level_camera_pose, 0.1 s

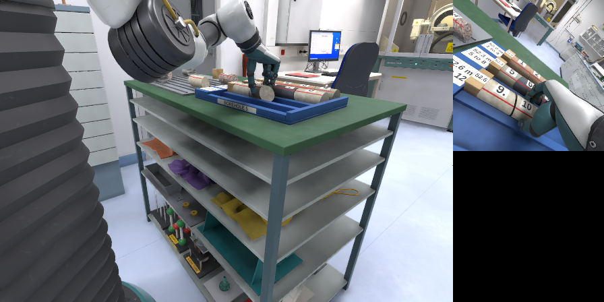R 106 130 763, 6 100 7, 77 -9 63, 40, tips 15 19 124, 24 74 125, 5 74 125, -10 43 56, -22 42 51. Base. Camera 1060, 0 41 91, 100 -1 0
R526532441506600507577491563040t500500500i500500500m500500500r500500500l500500500 B500500500

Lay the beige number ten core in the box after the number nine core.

R526533441506600508577491563025t503534489i498483496m499483494
